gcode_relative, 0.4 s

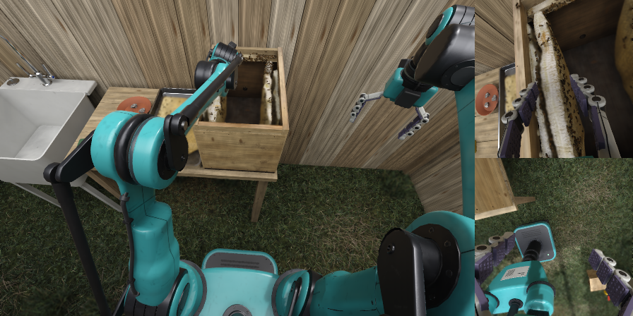R 454 -351 424, 0 0 -100, -42 -91 0, 116. L 774 122 327, 64 16 -75, 0 -98 -21, 56. Camera 45 4 862, 54 4 -84, 7 -100 0

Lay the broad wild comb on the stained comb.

T2 G91 G1 X0.3 Y0.9 Z0.4
